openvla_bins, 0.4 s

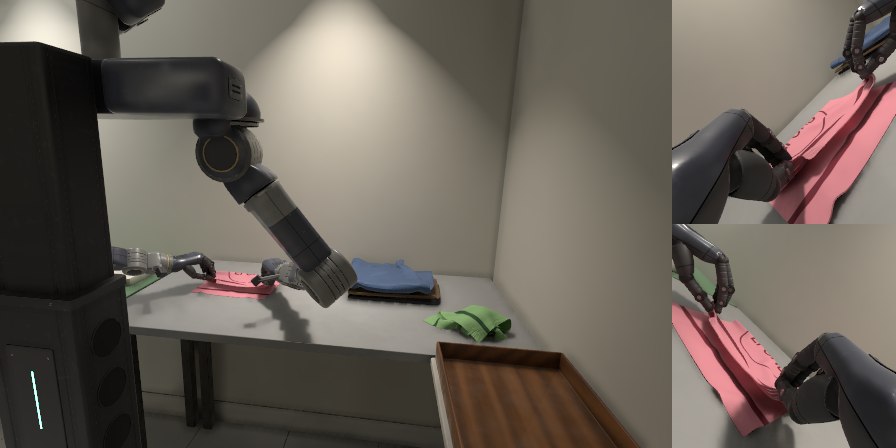R -227 192 1211, -32 66 68, -38 -75 55, 0, tips 15 54 118, 18 59 125, 4 57 124, -13 53 121, -28 55 109. L -427 182 1261, 45 70 55, -62 69 -37, 0, tips 15 -48 121, 16 -61 126, 4 -57 125, -12 -52 122, -28 -54 109. Base. Camera 1259, 2 -98 -21

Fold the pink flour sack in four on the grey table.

126 134 119 129 130 127 0 128 128 128 128 128 128 128 128 128 128 128 128 128 128 128 126 133 120 127 130 127 0 128 128 128 128 128 128 128 128 128 128 128 128 128 128 128 128 128 128
